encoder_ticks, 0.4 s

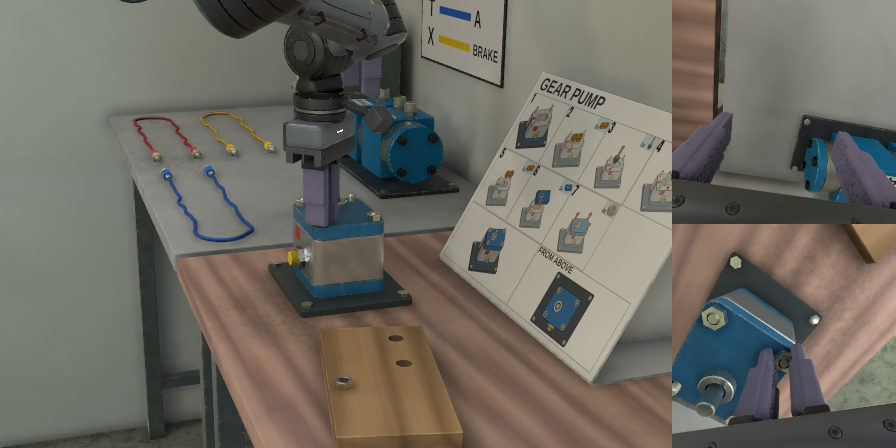R joints 19 22 -58 88 -72 -61 -10, 306 -86 121, 0 0 -100, -69 -72 0, 16. L joints 8 0 6 89 -3 -98 -2, 479 282 215, 0 0 -100, 0 100 0, 94. Torso joints 746. Base. Camera -37 -1259 500, 28 91 -31, 96 -29 0
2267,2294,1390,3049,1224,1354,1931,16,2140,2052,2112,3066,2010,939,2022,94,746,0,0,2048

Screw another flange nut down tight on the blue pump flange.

2144,2234,1572,3050,1238,1237,2340,0,2139,2052,2112,3065,2010,940,2022,94,746,0,0,2048
